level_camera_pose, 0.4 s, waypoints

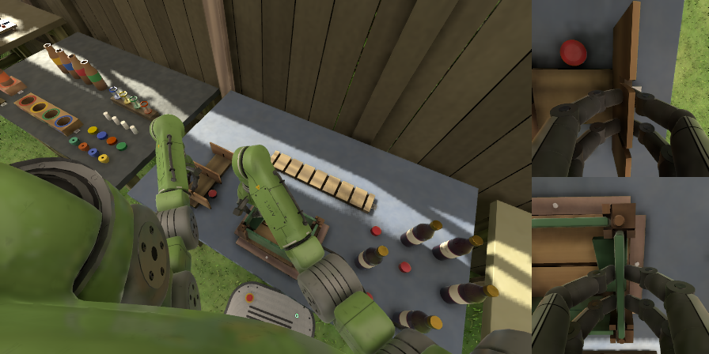R -36 691 298, -1 100 -4, -87 1 49, 2, tips 19 -8 146, 18 9 146, -18 9 146, -18 -9 146. L -284 727 389, -1 97 -25, -49 -22 -85, 0, tips 18 11 148, 18 -4 144, -18 -5 144, -18 11 147. Base. Camera 797, 0 85 52, 100 0 0
R491673324499600496413501549002t500500500i500500500m500500500r500500500 L429682347499597475451478415000t500500500i500500500m500500500r500500500 B500500500

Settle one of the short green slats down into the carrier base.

R491666324503600499413503549000t500521488i500469481m500469481r500531481 L429683347t500501500i500499500m500499500r500501500
